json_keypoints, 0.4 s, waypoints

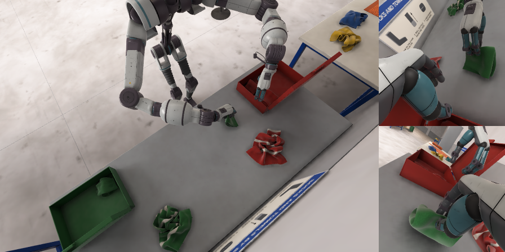R 732 -65 917, 5 31 -95, 16 94 31, 5, tips 22 44 152, 30 71 154, 6 70 154. L 764 146 1017, 0 0 -100, -63 77 0, 55, tips 21 -20 153, 30 -95 154, 6 -96 155. Base. Camera 1087 -549 1988, -38 20 -90, 59 80 -7
{"right": {"points": [726.2, -101.7, 1031.0, 730.2, -76.8, 913.0, 734.3, -52.9, 920.9], "thumb": [21.9, 44.3, 152.3], "index": [29.8, 70.6, 154.3], "middle": [5.8, 69.6, 154.5]}, "left": {"points": [764.0, 146.1, 1136.7, 739.8, 175.6, 1016.9, 787.6, 117.3, 1016.6], "thumb": [21.2, -19.9, 153.1], "index": [29.8, -95.5, 154.3], "middle": [5.9, -96.0, 154.8]}, "base": [0.0, 0.0, 0.000]}

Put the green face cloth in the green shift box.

{"right": {"points": [726.1, -99.0, 1037.8, 730.6, -71.5, 920.7, 733.8, -52.7, 926.9], "thumb": [24.8, 74.0, 140.3], "index": [28.9, 51.4, 146.0], "middle": [6.3, 59.5, 149.6]}, "left": {"points": [764.2, 146.3, 1136.1, 740.0, 175.8, 1016.2, 787.8, 117.5, 1015.9], "thumb": [21.2, -19.4, 153.3], "middle": [5.8, -95.8, 154.3]}, "base": [0.0, -0.2, 0.000]}
